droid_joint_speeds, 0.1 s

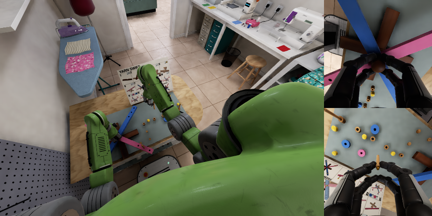R joints -8 -10 74 47 121 146 8, 511 -139 186, 0 -1 -100, -52 85 -1, 4, tips 18 -10 146, 18 10 146, -18 6 145, -18 -5 145. L joints -6 -42 80 63 136 126 -19, 407 160 104, 0 -1 -100, 95 32 0, 8, tips 19 13 146, 18 -11 146, -18 -10 145, -18 10 146. Torso joints 690. Base. Camera 94 -28 811, 47 -21 -86, -42 -91 0

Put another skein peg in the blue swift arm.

[-0.45, 0.65, -0.52, -0.17, 0.08, -0.10, 0.48, 1.00, 0.000, 0.000, 0.000, 0.000, 0.000, 0.000, 0.000, 0.000, 0.000, 0.000, 0.000, 0.000, 0.00, 0.00, 0.00, 0.00, 0.00, 0.00, 0.00, 1.00, 0.002, -0.001, 0.010, 0.000, 0.000, 0.000, 0.000, -0.001, 0.009, 0.000, 0.000, 0.000, 0.000, 0.000, 0.000, 0.00]
